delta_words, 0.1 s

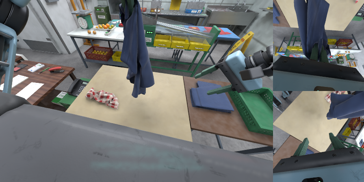R 268 255 250, -40 85 33, -61 -52 60, 71. L -27 64 432, 8 84 54, -94 -12 33, 7. Base. Camera 635, 0 77 64, 100 0 0

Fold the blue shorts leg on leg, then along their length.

R left 10 up 4 away 1 tipnear 1 cw 7 tipleft 4 L left 1 up 3 tipnear 2 ccw 6 tipright 5 close 2 B500500500
